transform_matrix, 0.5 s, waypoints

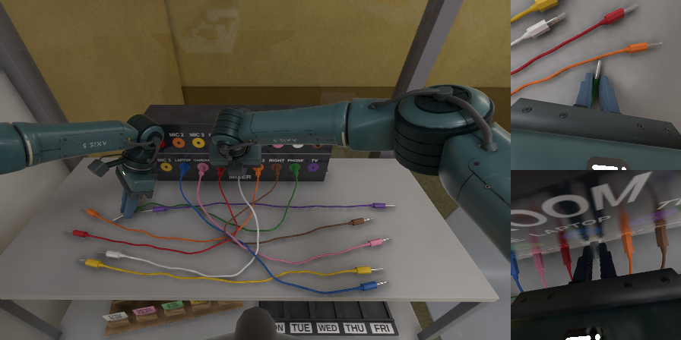R 595 43 862, 48 -1 -87, 0 -100 1, 13. L 496 311 815, -29 37 -88, 78 63 0, 13. Base. Head 0 41. Camera 112 1 1282, 75 0 -66, 0 -100 0
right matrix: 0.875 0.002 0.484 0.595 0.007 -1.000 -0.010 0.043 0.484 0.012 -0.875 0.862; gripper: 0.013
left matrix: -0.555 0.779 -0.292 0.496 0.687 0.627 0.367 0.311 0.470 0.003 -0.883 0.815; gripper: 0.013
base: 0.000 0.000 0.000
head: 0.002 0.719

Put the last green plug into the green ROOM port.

right matrix: 0.874 0.002 0.485 0.595 0.007 -1.000 -0.008 0.044 0.485 0.011 -0.874 0.862; gripper: 0.000
left matrix: -0.550 0.778 -0.304 0.501 0.684 0.628 0.371 0.307 0.480 -0.004 -0.877 0.829; gripper: 0.000
